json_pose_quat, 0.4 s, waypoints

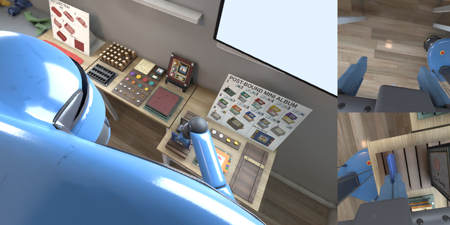R 352 136 150, 0 27 -96, 100 1 0, 5. L 258 698 200, 0 0 -100, 0 -100 0, 94. Base. Camera 85 35 938, 40 25 -88, 54 -84 0
{"right": {"position": [0.352, 0.136, 0.150], "rotation": [0.097, -0.697, -0.703, -0.097], "gripper": 0.005}, "left": {"position": [0.258, 0.698, 0.200], "rotation": [0.000, 1.000, 0.000, 0.000], "gripper": 0.094}, "base": [0.000, 0.000, 0.000]}

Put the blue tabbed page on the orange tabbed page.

{"right": {"position": [0.352, 0.131, 0.192], "gripper": 0.000}}
